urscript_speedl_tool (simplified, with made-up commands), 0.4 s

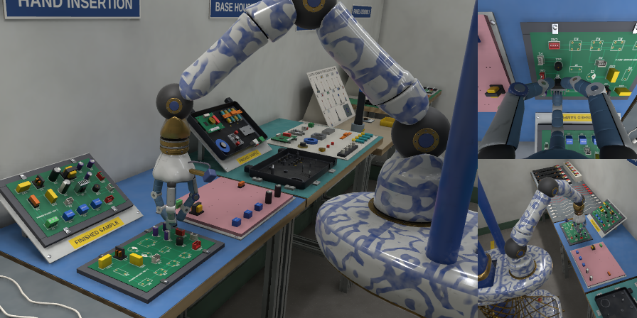R -116 450 950, 0 100 1, -87 1 -49, 15, tips 0 -14 146, 13 7 146, -15 9 146. Base. Camera 510, 2 31 95, 100 -5 0

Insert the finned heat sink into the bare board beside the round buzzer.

speedl(in_tool([0.052, 0.059, 0.055, 0.00, 0.00, 0.00]), a=5)
rq_move(254)
set_thumb([0.000, 0.000, 0.000])
set_index([0.000, 0.000, 0.000])
set_middle([0.000, 0.000, 0.000])
set_base([0.000, 0.000, 0.000])
